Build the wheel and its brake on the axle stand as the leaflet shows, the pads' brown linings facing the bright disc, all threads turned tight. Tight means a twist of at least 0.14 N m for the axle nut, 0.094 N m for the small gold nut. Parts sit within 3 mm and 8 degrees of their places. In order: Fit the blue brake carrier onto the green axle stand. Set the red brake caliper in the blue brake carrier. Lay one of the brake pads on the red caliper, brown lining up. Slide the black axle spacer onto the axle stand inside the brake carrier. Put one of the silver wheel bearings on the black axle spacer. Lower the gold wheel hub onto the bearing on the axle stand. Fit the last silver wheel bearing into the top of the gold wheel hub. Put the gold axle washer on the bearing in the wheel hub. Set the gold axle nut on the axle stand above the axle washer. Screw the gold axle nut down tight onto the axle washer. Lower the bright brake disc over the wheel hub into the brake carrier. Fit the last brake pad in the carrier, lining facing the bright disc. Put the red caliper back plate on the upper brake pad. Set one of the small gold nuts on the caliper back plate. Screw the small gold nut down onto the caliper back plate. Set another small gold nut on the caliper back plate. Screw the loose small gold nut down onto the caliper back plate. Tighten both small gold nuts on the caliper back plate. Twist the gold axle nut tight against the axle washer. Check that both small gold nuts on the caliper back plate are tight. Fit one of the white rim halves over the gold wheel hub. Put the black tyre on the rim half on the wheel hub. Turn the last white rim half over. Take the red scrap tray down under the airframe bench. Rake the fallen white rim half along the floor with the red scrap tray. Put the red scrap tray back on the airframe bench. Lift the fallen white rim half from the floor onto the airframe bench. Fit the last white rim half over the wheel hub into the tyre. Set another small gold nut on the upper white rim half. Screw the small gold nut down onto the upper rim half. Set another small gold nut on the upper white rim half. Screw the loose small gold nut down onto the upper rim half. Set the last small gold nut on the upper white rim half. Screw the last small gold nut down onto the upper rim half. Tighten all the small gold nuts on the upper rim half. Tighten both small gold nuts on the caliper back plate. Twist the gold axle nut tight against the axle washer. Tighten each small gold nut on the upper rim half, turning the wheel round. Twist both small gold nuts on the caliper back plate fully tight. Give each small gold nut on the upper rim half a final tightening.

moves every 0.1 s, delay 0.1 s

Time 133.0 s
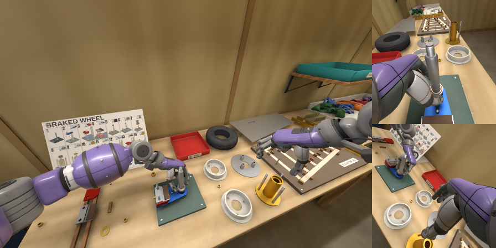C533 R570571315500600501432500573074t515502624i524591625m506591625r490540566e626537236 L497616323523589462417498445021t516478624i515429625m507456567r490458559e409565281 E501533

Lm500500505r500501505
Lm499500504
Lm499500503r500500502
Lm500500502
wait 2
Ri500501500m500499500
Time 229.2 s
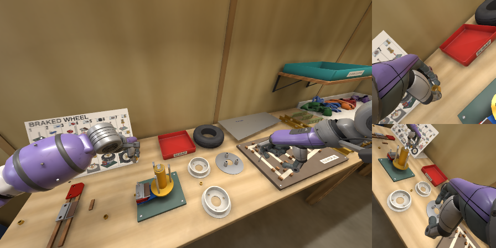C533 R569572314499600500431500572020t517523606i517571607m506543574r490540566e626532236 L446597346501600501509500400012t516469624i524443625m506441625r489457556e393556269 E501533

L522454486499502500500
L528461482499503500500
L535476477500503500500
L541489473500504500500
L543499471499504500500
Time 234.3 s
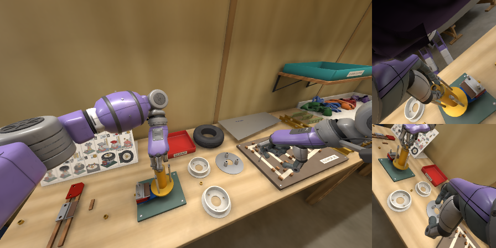C533 R569571314499600500431500572020t517523606i517571607m506543574r490540566e626533237 L477586326500600500482500598013t516468624i524441626m507439626r489457556e427538300 E501533

L500501502500471500500t500502500i500499500m500499500
L500501501501454500500t500503500i500498500m500499500
L499500500500445500500t500505500i500496499m500496499
L499500500500442499500t500506500i500491499m499494499r500502505
L499500500500442499500t500503500i499492499m499495499r501503506e455498468
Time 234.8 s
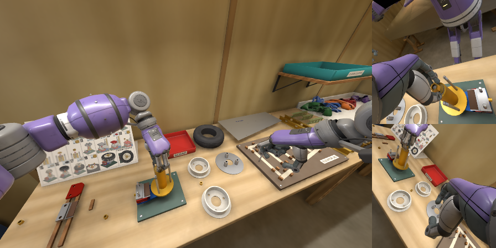C533 R569572314499600500431500572020t517523606i517571607m506543574r490540566e626532236 L476586326499600500424500565022t516472624i525436625m507434626r489457556e414539293 E501533

L500499500500442499500i499495500m500498500r501502507
L500499499500445499500i499500500r500500505
L500500499500448499500i500502500m500501500r500500504
L500499499500451499500e481489480
L501499499500453499500
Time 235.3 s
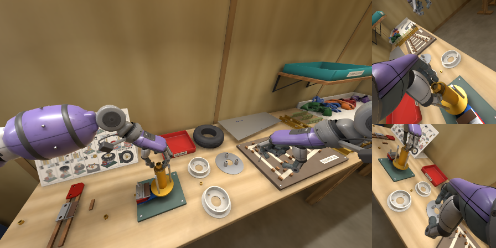C533 R569572314499600500431500572020t517523606i517571607m506543574r490540566e626533236 L476587326499600500403499474029t515474624i524431625m506431625r490460565e395537279 E501533

L502500498500453500500e494506493
L501500499500451500500e502521500
L501500500500448500500
L501499501501445500500
L501499501501447500500
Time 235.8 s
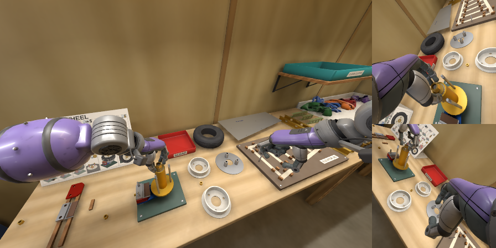C533 R569572314500600500431500572020t517523606i517571607m506543574r490540566e626532236 L477586325500600499459499409028t515474624i524432625m506431625r490460566e394540277 E501533

L500500501501466500500
L500500501500486501500
L499500500500497501500
hold
hold
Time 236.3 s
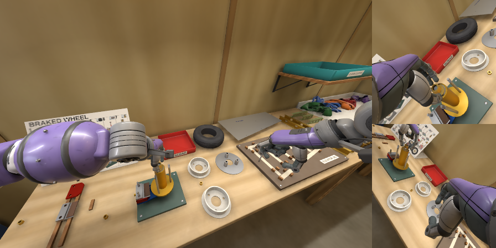C533 R569572314500600500431500572020t517523606i517571607m506543574r490540566e626533236 L477586326500600500498500400028t515474624i524432625m506431625r490460566e402543284 E501533

L500501500499502500500t500498500i500501500m500503500
L500501500499503500500t500496500i500504500m500505500
L500500500500504500500m500505500
L500500500500505500500t499497500i500504500m500505500
L500500500500508500500t499497500i500504500m500505500
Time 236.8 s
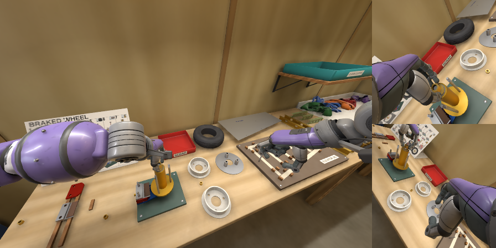C533 R569572314499600500431500572020t517523606i517571607m506543574r490540566e626533236 L477586326500600500493500400020t516471624i524435625m506436625r490460566e401543283 E501533

L500500500500514500500t500497500i500504500m500505500
L500500500500530500500t500497500i500504500m500505500
L499500500500546500500t500499500i499500500m500501499
L499500500500551499500t500494498i499502499m500503498r500500499e482490481
L499500500500550499500t501489497i498505498m500505497r500500497
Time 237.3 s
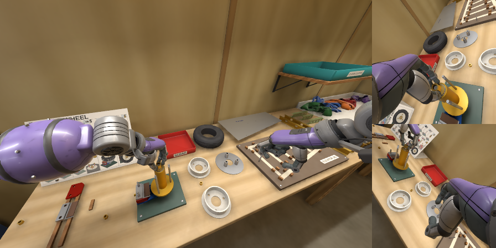C533 R569572314499600500431500572020t517523606i517571607m506543574r490540566e626532236 L476586326499600500445499416015t515469624i524437626m506440625r490460566e395542277 E501533

L500500500500548499500t501488496i499508497m500507497
L500500500500547499500r500500497
L500500500500548500500i499509498r500500497
L499500500500551500500
L500500500500556500500r500500497
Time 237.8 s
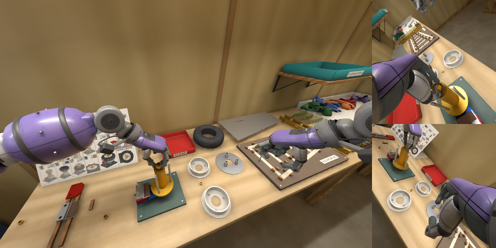C533 R569572314500600500431500572020t517523606i517571607m506543574r490540566e626533236 L476586326500600500401500487012t515466623i524437625m506441625r490460561e395541277 E501533

L500499500500556500500e535503531
L499499500500557500500i498509497r500499497
L499499500500556500500
L499499500501556500500e544495527
L499499500501556500500t501491498m500506498r500499499e543486523
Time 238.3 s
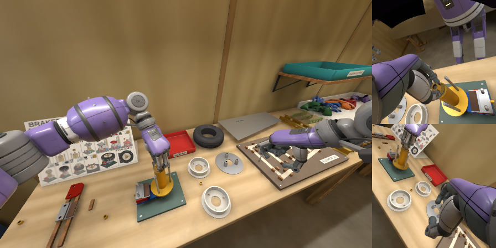C533 R569572314500600500431500572020t517523606i517571607m506543574r490540566e626532236 L477586326501600499436501577012t515466623i524438625m506441625r490459557e413543292 E501533

L499499501501547501500t501493498i499507498m500505498e534479517
L499499501500526501500t502491498i499508498m500506498r500499499
L498499501500509501500t502490497i498509497m499507497r500499499
Lt502489497
hold
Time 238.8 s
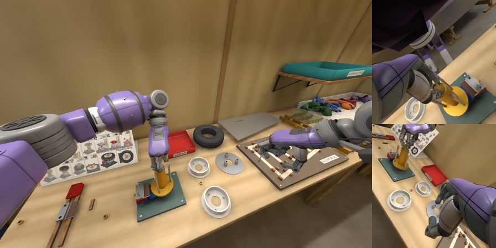C533 R569572314499600500431500572020t517523606i517571607m506543574r490540566e626532236 L477586326501600499485501599012t515466624i524438626m506441625r490457556e427537300 E501533

Lt501493498i499506498m500504498
L498500500501498500500t500499500i500501500m501501500e496495499
L498500500501495500500t500501500i500499500m501499500e494492498
L498500500501492501500t500502500i500499500m500499500
L498501500500482501500t501502500i500498500m500498500e486496495
L498501500500464500500t501503500i500498500m500498499
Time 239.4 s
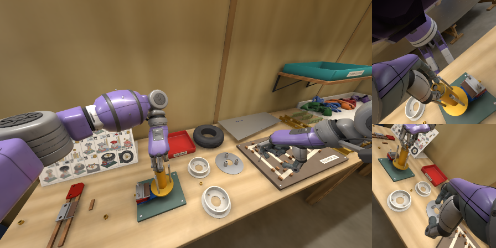C533 R569572315499600500431500572020t517523606i517571607m506543574r490540566e626533236 L477586326500600500480500598016t514468624i524436626m506439626r490457556e426535299 E501533

L498501500500450500500t500505500i500495500m500492499r500501503
L498500499500443500500t500505500i500497500m500492499r500501505
L499501499500442500500m500496500r500501505
L499500499500442499500r500501506
L500500499500442499500r500501505e460493466
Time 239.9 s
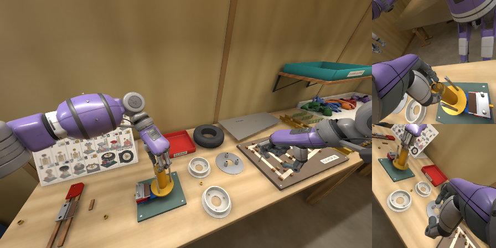C533 R569571314499600500431500572020t517523606i517571607m506543574r490540566e626532236 L476586326499600500415499552028t514474624i524432626m506430625r490458560e408536290 E501533

L500499498500446499500r500501504
L501499499501449499500
L501500498501453499500
L501499498500456499500
L501500498500457499500e496502495
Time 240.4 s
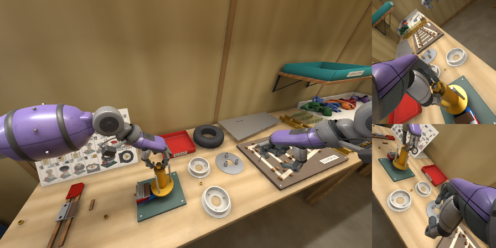C533 R569572314499600500431500572020t517523606i517571607m506543574r490540566e626533236 L476587326499600500408499461028t515474624i524432626m506431625r490460566e393532276 E501533

L501500499500454500500e502517502
L501500500501451500500
L501499501501447499500
L502498501501447499500
L501499501500465500500
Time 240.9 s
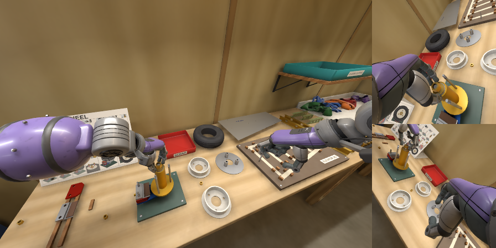C533 R569571314500600500431500572020t517523606i517571607m506543574r490540566e626532236 L476586325500600500467500406028t515474624i524432626m506431625r490460566e396537279 E501533

L501500500500485501500
hold
hold
hold
hold
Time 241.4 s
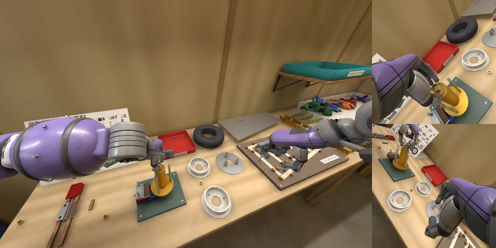C533 R569571314499600500431500572020t517523606i517571607m506543574r490540566e626532236 L477586325500600500498500400028t515474624i524432626m506431625r490460566e401538285 E501533

L500500500500502500500t500496500i500507499m500505500
L499500500500503500500
L499500500500504500500t500496500i500506500m500505500
L500500500500505500500t500497500i500499500m500505500
L500500500500509500500t500497500m500505500
L500501500500514500500t500497500m500505500
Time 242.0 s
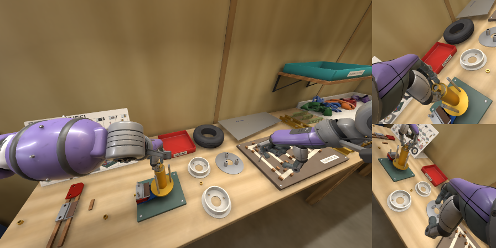C533 R569571314499600500431500572020t517523606i517571607m506543574r490540566e626532236 L476586325500600500493500400018t515470624i524437626m506437625r490460566e400538283 E501533

L499501500500530500500t500498500i499502500m500501499
L499501500499545500500t501493498i499505499m500503498r500500498
L499500500499551499500t501488496i499507498m500505497r500500497e483489481
L500499500500548499500t501488496i499508498m500506498r500500497
L500499500501546499500i499509498r500500497
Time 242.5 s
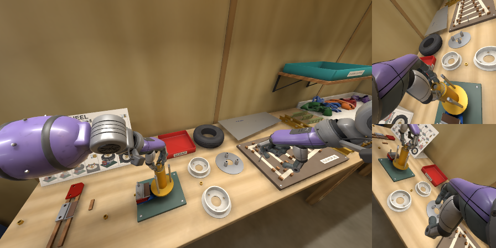C533 R569571314499600500431500572020t517523606i517571607m506543574r490540566e626532236 L476587325499600499438499421013t515466623i524437625m506441625r490460564e393536276 E501533

L500499500500546499500m500505498r500500497
L500499500500547499500r500500497
L500499500500550499500r500499497e518505520
L500499499500554500500r500499497
L500499499500556500500
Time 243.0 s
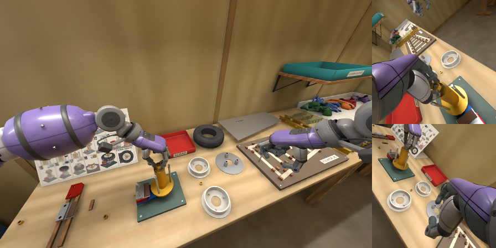C533 R569572314500600500431500572020t517523606i517571607m506543574r490540566e626532236 L476587326500600500400500493011t515465623i524437626m506441625r490459559e396537279 E501533

L500499499500556500500
L499499499500556500500i498509497r500499499e543496531
L499499499500557501500
L499499499501557501500e546490525
L498499499501552501500i499509497r500499499e540489519
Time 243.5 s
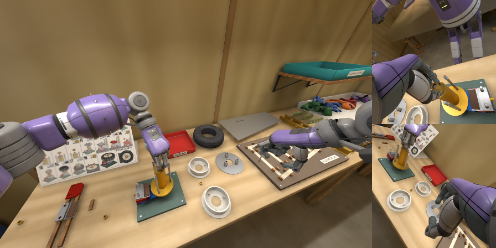C533 R569572314500600500431500572020t517523606i517571607m506543574r490540566e626532236 L477586326501600500440501580012t514465623i523438626m506441625r490458557e416538295 E501533

L498498500500532501500
L497499500500512501500
L497499500
hold
Lt502493498i499505498m500503499
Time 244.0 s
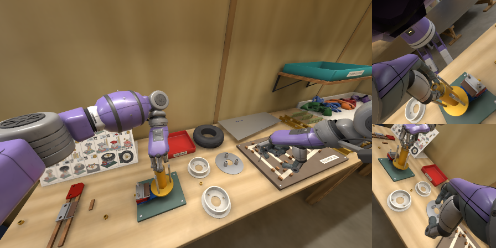C533 R569572314499600500431500572020t517523606i517571607m506543574r490540566e626533236 L477587326502600499485501599012t514466623i523438625m506441625r490457556e427536300 E501533

L497499500501498502500t501498500i500502500m500501500
L496499500501496501500t500501500i500499500m500499500
L497500500501493501500t500501500i500499500m500499500
L497500500500486501500t500501500i500498500m500498500
L498501501500468501500t501502500i500497500m500498500e476500490
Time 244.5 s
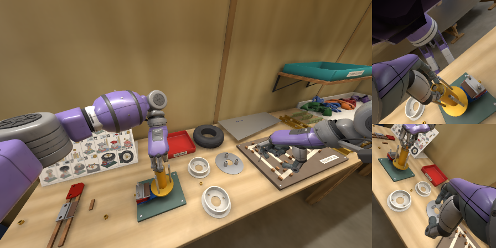C533 R569572315499600500431500572020t517523606i517571607m506543574r490540566e626533236 L477587326501600500478501598016t513469624i524437625m506439625r490457556e426536299 E501533

L498501500500451501500t501505500i500495500m500494499r500501502
L498500500501443500500t501506500m500493499r500501505
L498500499500442500500t501504500m501494499r500501505e452499470
L499500499500442500500m501498500r500501506
L499500499500442500500m500500501r500501505
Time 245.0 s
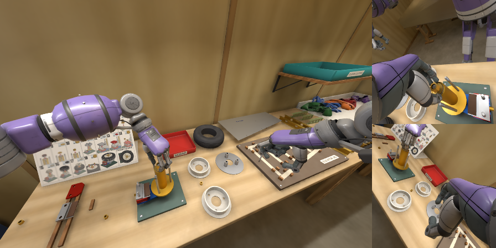C533 R569572314499600500431500572020t517523606i517571607m506543574r490540566e626532236 L476587326500600500412500547029t515475624i524432625m506431624r490458561e408536290 E501533

L500499499500445499500m500501501r500501504e467490469
L500499499501448499500
L501499499501451499500
L501500499500455499500
L501500499500457499500
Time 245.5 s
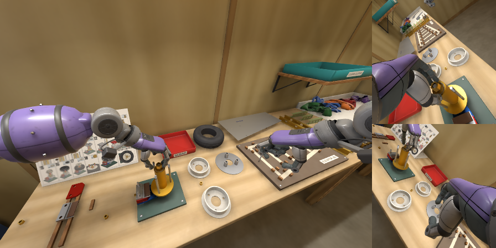C533 R569572315499600500431500572020t517523606i517571607m506543574r490540566e626533237 L476587326499600500410499457028t515475624i524432625m506431625r490460565e393532277 E501533

L501500499500456500500e501515501
L501500500500452500500e508527508
L501500501501447500500
L501498501501445500500
L501499500501460500500
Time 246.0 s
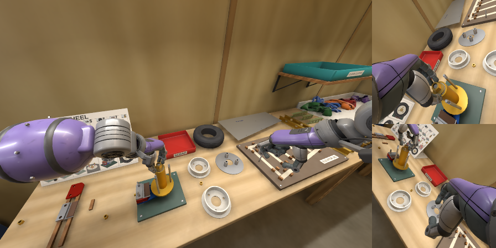C533 R569572314500600500431500572020t517523606i517571607m506543574r490540566e626533236 L476587325500600500473500404028t515475624i524432625m506431625r490460565e395538278 E501533

L501500500501482500500
hold
L499500500
hold
hold
